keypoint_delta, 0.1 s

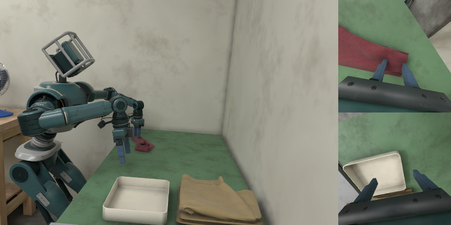R -150 393 1029, 18 98 0, 4 -1 100, 97. L -184 526 1766, 0 100 0, -54 0 84, 41. Base. Camera 551, 1 20 98, 100 -7 0

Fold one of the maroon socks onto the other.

L500503500 B500500500
